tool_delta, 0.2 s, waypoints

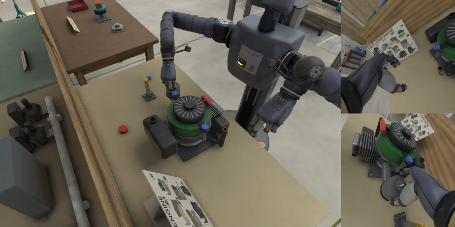R -22 736 810, 1 100 -1, 1 -1 -100, 68, tips 15 6 125, 24 89 126, 6 89 125, -10 43 56, -22 42 51. L 278 566 411, 0 100 0, 79 0 61, 63, tips 15 -8 124, 24 -85 125, 6 -85 125, -10 -40 66, -21 -39 60. Base. Camera 1639, -3 76 65, 100 4 0

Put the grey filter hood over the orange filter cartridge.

R500500500500500500494t500501500i500500500m500500500r500500500l501499501 L500499500t500500500i500500500m500499500r500500500l500500500
